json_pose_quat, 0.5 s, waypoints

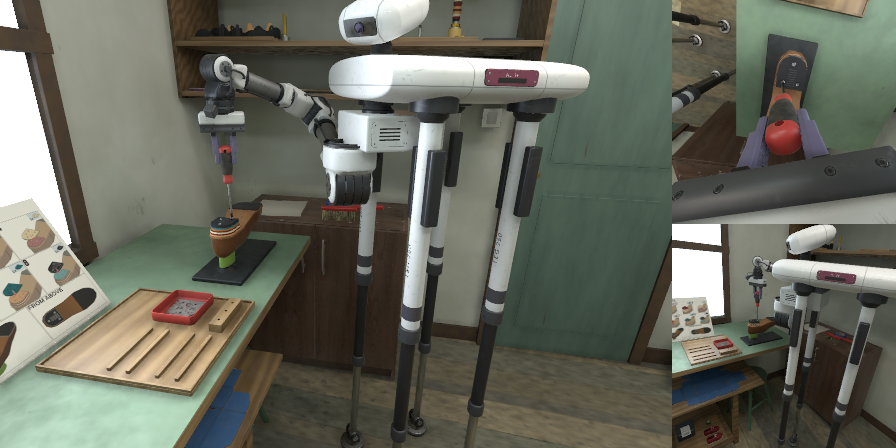R 530 -170 332, -1 -4 -100, 100 -10 -1, 31. Base. Camera 567 874 521, -30 -89 -35, -95 31 2
{"arm": {"position": [0.530, -0.170, 0.332], "rotation": [0.010, 0.740, 0.672, -0.018], "gripper": 0.031}, "base": [0.000, 0.000, 0.000]}

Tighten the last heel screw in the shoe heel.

{"arm": {"position": [0.528, -0.170, 0.328], "rotation": [0.000, 0.993, 0.117, -0.021], "gripper": 0.022}}
